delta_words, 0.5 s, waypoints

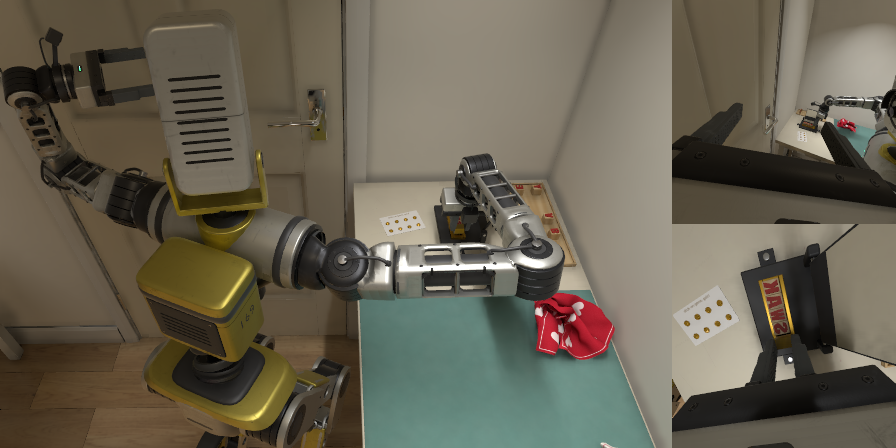R 270 919 870, 0 98 20, 100 0 0, 21. L -379 530 916, 93 7 36, 35 12 -93, 110. Base. Camera 974, -2 72 69, 100 2 0

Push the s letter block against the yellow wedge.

R down 22 ccw 1 close 21 L right 0 B500500500
